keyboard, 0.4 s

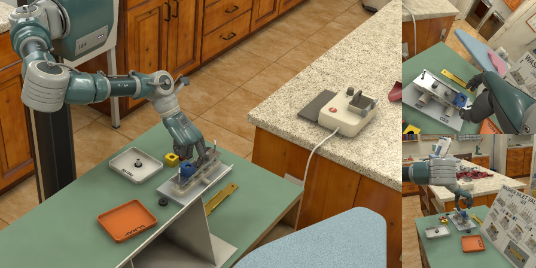R 21 1073 1344, -1 100 1, 80 1 -59, 51, tips 15 14 125, 23 79 126, 6 80 125, -10 40 66, -21 39 60. Base. Camera 2045, 3 59 80, 100 -5 0

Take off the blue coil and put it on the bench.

> f10 s1 x1
